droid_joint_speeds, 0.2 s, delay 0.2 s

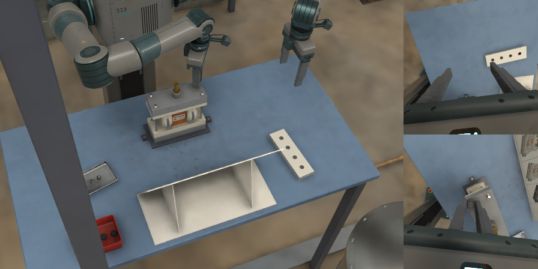R joints 108 4 -85 106 -71 91 -131, 436 103 1082, 0 0 -100, 82 -58 0, 22. L joints 115 62 -94 104 107 -105 -48, 538 399 1119, 0 0 -100, 100 -3 0, 98. Torso joints 672. Base. Camera 1532 -394 2420, -53 26 -81, 39 92 3

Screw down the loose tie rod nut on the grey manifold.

[0.00, 0.01, 0.00, 0.00, 0.01, 0.00, 0.02, 0.95, 0.00, 0.00, 0.00, 0.00, 0.00, 0.00, 0.00, 0.24, 0.000, 0.000, 0.000, 0.00]
